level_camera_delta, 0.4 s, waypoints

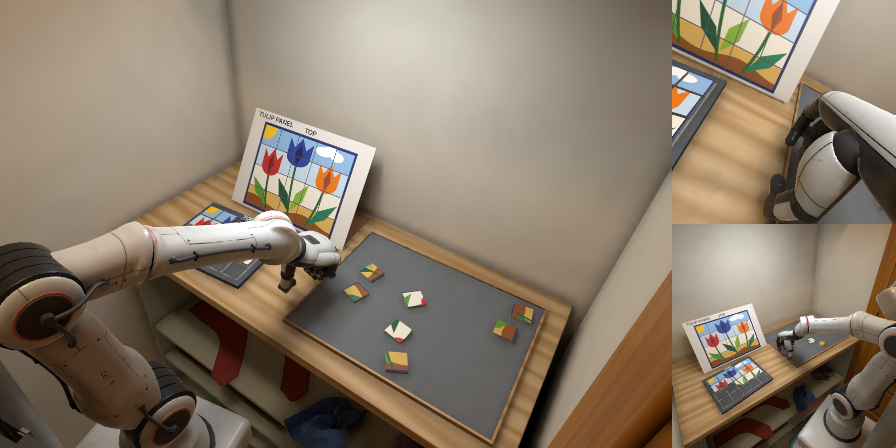R -54 809 792, -11 99 10, 65 -1 76, 30, tips 23 31 157, 23 102 158, 9 62 105, -14 57 94, -31 55 85. Base. Camera 858, 2 62 78, 100 -4 0

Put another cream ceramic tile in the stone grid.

R558500469498547499500i500500500m500500499r500500500l500500500
